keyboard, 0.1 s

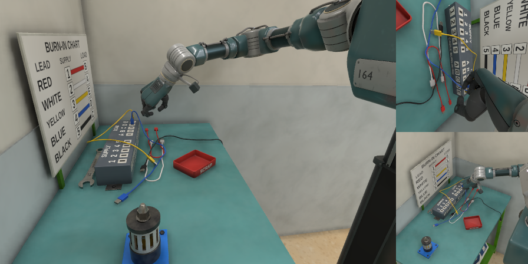R -146 258 782, -13 81 57, -76 29 -58, 9, tips 18 30 106, 18 64 108, 7 43 74, -10 40 66, -21 39 59. Base. Camera 1194, 2 39 92, 100 -4 0

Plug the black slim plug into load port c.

> a13 s1 i1 e2 j3
